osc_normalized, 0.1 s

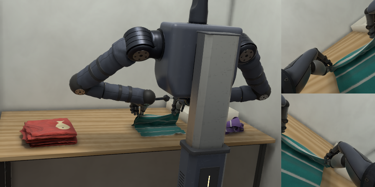R 429 -124 86, 40 7 -91, 91 3 41, 0, tips 14 40 126, 21 53 126, 4 52 126, -13 47 121, -28 49 110. L 426 69 86, 40 -7 -91, -91 4 -41, 0, tips 16 -39 125, 22 -52 126, 3 -50 125, -13 -48 121, -28 -48 110. Base. Camera -1134 630 610, 91 -32 -24, -32 -95 7

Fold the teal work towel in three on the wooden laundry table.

[-0.057, -0.004, -0.010, -0.003, -0.036, 0.000, 1.00, 0.000, 0.000, 0.000, 0.000, 0.000, 0.000, 0.000, 0.000, 0.000, 0.000, 0.000, 0.000, 0.000, 0.000, 0.000, -0.060, -0.003, -0.009, -0.003, -0.037, 0.000, 1.00, 0.000, 0.000, 0.000, 0.000, 0.000, 0.000, 0.000, 0.000, 0.000, 0.000, 0.000, 0.000, 0.000, 0.000, 0.000, 0.000, 0.000, 0.000]
